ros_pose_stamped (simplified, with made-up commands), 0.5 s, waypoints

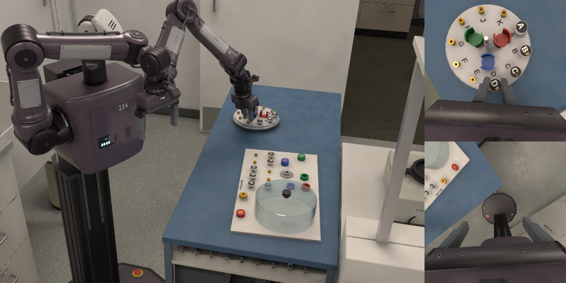R 305 37 1217, 0 0 -100, 0 -100 0, 110. L 102 683 939, 0 30 -95, 100 -1 0, 23. Base. Camera 1333 -785 1952, -60 61 -51, 71 71 1
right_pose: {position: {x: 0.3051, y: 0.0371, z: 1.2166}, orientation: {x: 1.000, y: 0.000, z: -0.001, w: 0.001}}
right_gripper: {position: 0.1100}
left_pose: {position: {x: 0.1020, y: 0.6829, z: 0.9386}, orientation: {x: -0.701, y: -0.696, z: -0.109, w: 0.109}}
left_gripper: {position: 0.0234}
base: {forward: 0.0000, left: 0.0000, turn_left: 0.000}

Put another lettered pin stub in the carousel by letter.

right_pose: {position: {x: 0.3053, y: 0.0373, z: 1.2165}, orientation: {x: 1.000, y: 0.000, z: -0.001, w: 0.001}}
left_pose: {position: {x: 0.1023, y: 0.6834, z: 0.9257}, orientation: {x: -0.701, y: -0.696, z: -0.109, w: 0.109}}
left_gripper: {position: 0.0004}
base: {forward: -0.0001, left: 0.0000, turn_left: 0.000}
